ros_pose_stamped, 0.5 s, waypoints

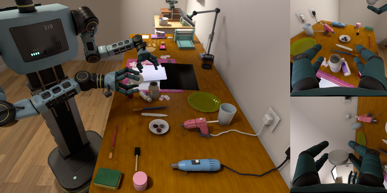R 452 221 286, 65 76 -7, -13 2 -99, 47, tips 19 -32 131, 19 31 131, -19 33 131, -19 -34 131. L 285 468 198, 84 -38 -39, -41 -91 0, 82, tips 19 49 131, 19 -49 131, -19 -49 132, -19 49 131. Camera 949 -197 711, -57 54 -61, 69 72 -1
right_pose: {position: {x: 0.4518, y: 0.2210, z: 0.2863}, orientation: {x: -0.671, y: 0.291, z: -0.200, w: 0.651}}
right_gripper: {position: 0.0465}
right_thumb: {thumb_x: 0.0186, thumb_y: -0.0315, thumb_z: 0.1311}
right_index: {index_x: 0.0186, index_y: 0.0312, index_z: 0.1308}
right_middle: {middle_x: -0.0186, middle_y: 0.0326, middle_z: 0.1309}
right_ring: {ring_x: -0.0186, ring_y: -0.0339, ring_z: 0.1313}
left_pose: {position: {x: 0.2847, y: 0.4679, z: 0.1985}, orientation: {x: 0.814, y: -0.172, z: 0.542, w: 0.117}}
left_gripper: {position: 0.0815}
left_thumb: {thumb_x: 0.0186, thumb_y: 0.0489, thumb_z: 0.1314}
left_index: {index_x: 0.0186, index_y: -0.0488, index_z: 0.1313}
left_middle: {middle_x: -0.0186, middle_y: -0.0486, middle_z: 0.1316}
left_ring: {ring_x: -0.0186, ring_y: 0.0488, ring_z: 0.1315}

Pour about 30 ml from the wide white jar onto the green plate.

right_pose: {position: {x: 0.4504, y: 0.2141, z: 0.2883}, orientation: {x: -0.706, y: 0.206, z: -0.315, w: 0.600}}
right_gripper: {position: 0.0472}
right_thumb: {thumb_x: 0.0186, thumb_y: -0.0319, thumb_z: 0.1313}
right_index: {index_x: 0.0186, index_y: 0.0316, index_z: 0.1309}
right_middle: {middle_x: -0.0186, middle_y: 0.0167, middle_z: 0.1279}
right_ring: {ring_x: -0.0186, ring_y: -0.0147, ring_z: 0.1273}
left_pose: {position: {x: 0.2699, y: 0.4875, z: 0.1421}, orientation: {x: 0.833, y: -0.158, z: 0.521, w: 0.098}}
left_gripper: {position: 0.0817}
left_thumb: {thumb_x: 0.0186, thumb_y: 0.0492, thumb_z: 0.1313}
left_index: {index_x: 0.0186, index_y: -0.0486, index_z: 0.1313}
left_middle: {middle_x: -0.0186, middle_y: -0.0490, middle_z: 0.1316}
left_ring: {ring_x: -0.0186, ring_y: 0.0492, ring_z: 0.1314}
